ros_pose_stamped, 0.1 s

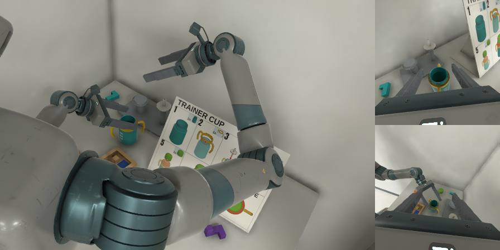R 672 -95 377, 12 81 -57, 99 -14 0, 98. L 689 1 116, 54 -65 -54, -77 -64 0, 92. Base. Camera -168 -324 986, 72 9 -69, 23 -97 12
right_pose: {position: {x: 0.6718, y: -0.0946, z: 0.3766}, orientation: {x: -0.671, y: -0.580, z: -0.348, w: 0.303}}
right_gripper: {position: 0.0980}
left_pose: {position: {x: 0.6894, y: 0.0008, z: 0.1162}, orientation: {x: 0.795, y: -0.372, z: 0.435, w: 0.202}}
left_gripper: {position: 0.0925}
base: {forward: 0.0000, left: 0.0000, turn_left: 0.000}

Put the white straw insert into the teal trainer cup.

right_pose: {position: {x: 0.6723, y: -0.0949, z: 0.3763}, orientation: {x: -0.671, y: -0.580, z: -0.348, w: 0.303}}
left_pose: {position: {x: 0.7235, y: -0.0221, z: 0.1470}, orientation: {x: 0.784, y: -0.395, z: 0.429, w: 0.214}}
base: {forward: 0.0000, left: -0.0001, turn_left: 0.000}
